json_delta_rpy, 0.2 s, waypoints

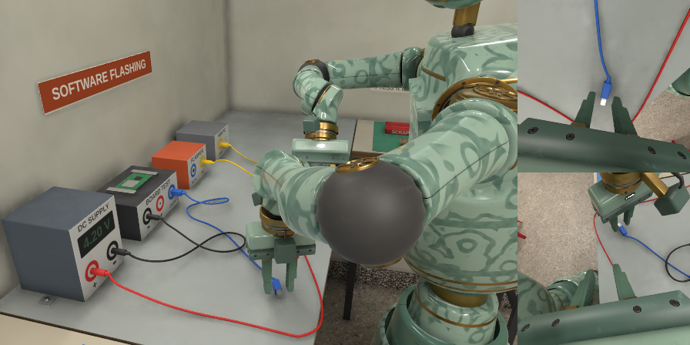R 319 130 121, -9 57 -82, 99 13 -2, 31. L 363 278 26, 1 1 -100, -91 -42 -1, 29. Base. Camera 244 851 511, 24 -88 -42, -97 -26 0

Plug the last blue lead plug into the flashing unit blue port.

{"right": {"position": {"x": 28.4, "y": -15.2, "z": 11.9}, "rotation": {"roll": 3.0, "pitch": 9.7, "yaw": -5.6}}, "left": {"position": {"x": -0.2, "y": 0.1, "z": -13.2}, "rotation": {"roll": -0.1, "pitch": -0.1, "yaw": 0.0}}}
